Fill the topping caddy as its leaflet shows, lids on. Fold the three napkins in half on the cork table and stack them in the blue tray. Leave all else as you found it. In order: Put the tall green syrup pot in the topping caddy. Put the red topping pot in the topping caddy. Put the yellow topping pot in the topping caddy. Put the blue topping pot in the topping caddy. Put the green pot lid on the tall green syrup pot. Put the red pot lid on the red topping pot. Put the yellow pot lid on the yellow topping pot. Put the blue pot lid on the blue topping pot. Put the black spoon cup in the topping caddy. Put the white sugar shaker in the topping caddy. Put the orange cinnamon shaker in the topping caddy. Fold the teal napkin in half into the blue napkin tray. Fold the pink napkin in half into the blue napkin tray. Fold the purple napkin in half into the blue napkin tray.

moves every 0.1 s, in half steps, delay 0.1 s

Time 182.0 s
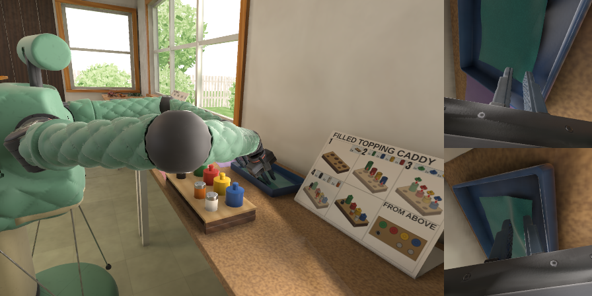C516 R555601486552582526427558462017e477527359 L532602531551582526427557463017e422545612

R486472497497500506500e502486509 L486470497497500506500
R485464498494500511500 L485464498495500510500
R482456501494500514500 L483456499492500512500
R479452501494500517500 L480452499491500517500
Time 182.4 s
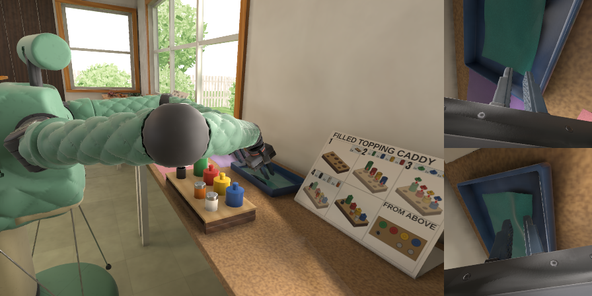C516 R552594486546586523424551461017e476523359 L529594530545586523423551461017e421542613

R480452499491500517500 L480452499491500517500e505484490
R483452499491500517500 L480454499492500515500
R484462501492500512500 L484462501495500513500
R489474502495500507500e508484520 L490474501495500510500
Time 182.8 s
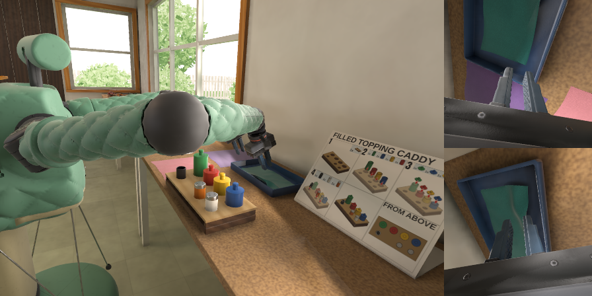C516 R548585485536592518419540458017e476518361 L526585530535592518418540458017e421538613

R493484501498500504500 L494486500
hold
hold
hold
R493496510499500501533 L490496509500500500533
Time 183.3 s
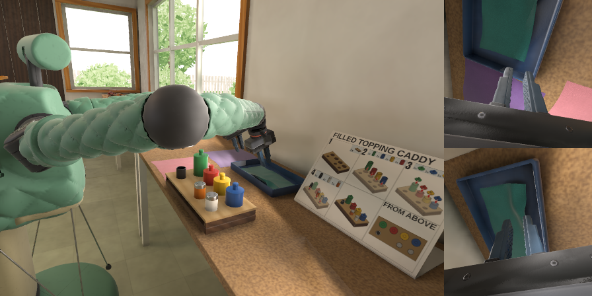C516 R548584485534593517418538458017e475517362 L525584530533593517417537458017e421537613

R485496519 L484496521499500501500
R475496531497500503500 L476496533497500503500
R467496541497500506500 L467496541497500506500
R461494552497500506500 L460494551497500506500
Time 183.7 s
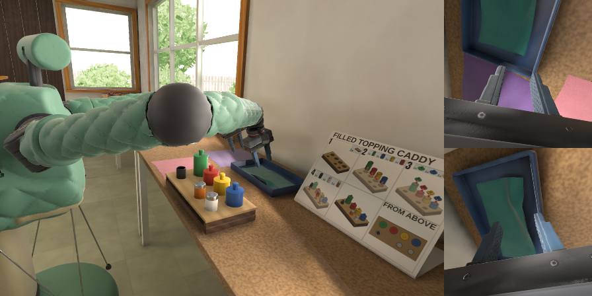C516 R544584490532593516417535457050e478515367 L521584535532594516417535458050e416538619

R454494559497500506500e524482559 L455494560498500507500
R449492566497500508500e524478568 L449492569497500508500
R448492567497500508500e525482569 L448492567494500508500e457508548
R448494567497500508500e524486570 L449494566495500510500
